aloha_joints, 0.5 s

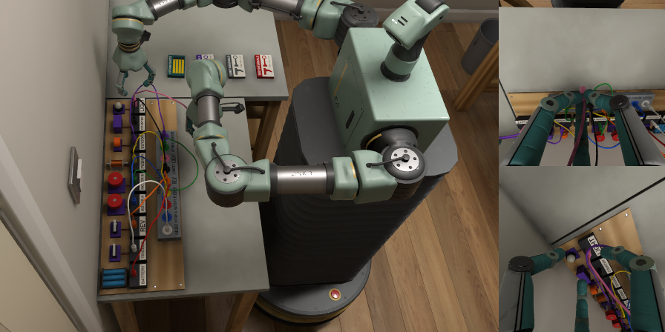R joints 87 33 -95 60 -118 96 58, 634 -288 115, 3 1 -100, -51 86 -1, 63, tips 0 -37 146, 35 20 146, -35 21 146. L joints 83 2 -86 93 -136 118 171, 436 -68 148, -1 4 -100, -50 86 4, 1, tips 0 12 147, 4 -4 145, -6 -5 145. Torso joints 388. Base. Camera 534 718 1297, -16 -51 -85, -99 10 12
[1.456, 0.041, -1.508, 1.622, -2.372, 2.065, 2.976, 0.00, 0.000, 0.012, 0.147, 0.004, -0.004, 0.145, -0.006, -0.005, 0.145, 1.515, 0.573, -1.666, 1.053, -2.066, 1.680, 1.014, 0.44, 0.000, -0.037, 0.146, 0.035, 0.020, 0.146, -0.035, 0.021, 0.146, 0.388, 0.000, 0.000, 0.000]

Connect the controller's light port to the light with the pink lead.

[1.456, 0.041, -1.508, 1.623, -2.372, 2.065, 2.977, 0.00, 0.000, -0.002, 0.140, -0.009, 0.005, 0.135, 0.008, 0.005, 0.136, 1.537, 0.569, -1.675, 1.025, -2.056, 1.709, 0.975, 0.44, 0.000, -0.038, 0.147, 0.036, 0.020, 0.146, -0.036, 0.021, 0.146, 0.388, 0.000, 0.000, 0.000]
